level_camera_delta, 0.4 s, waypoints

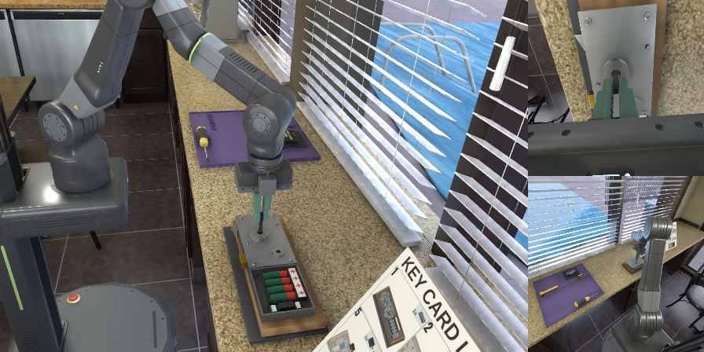R 21 561 786, 0 100 0, 98 0 22, 7. Base. Camera 1544, 3 51 86, 100 -5 0

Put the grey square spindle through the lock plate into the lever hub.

R499518500500499499493 B500500500
